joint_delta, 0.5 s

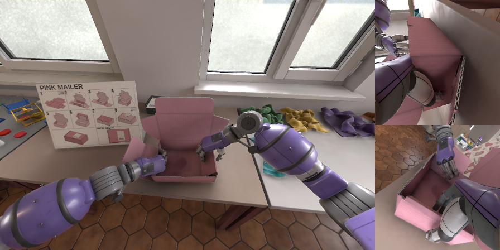R joints 64 38 -42 102 79 -78 -46, 455 -87 853, 0 2 -100, 3 100 2, 43, tips 15 10 124, 21 67 126, 4 69 127, -12 65 122. L joints 41 57 -49 122 17 -23 -37, 473 121 836, 84 0 -54, 0 100 0, 0, tips 14 -37 124, 20 -49 125, 4 -49 125, -13 -49 122. Torso joints 420. Base. Head 0 43. Camera 172 0 1307, 73 0 -68, 0 -100 0

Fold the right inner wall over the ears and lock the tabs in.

R496505499497495499499517t500501500i500516500m501518497r500516499 L498500500492498509499500t504468485i499519491m500509495r501505497
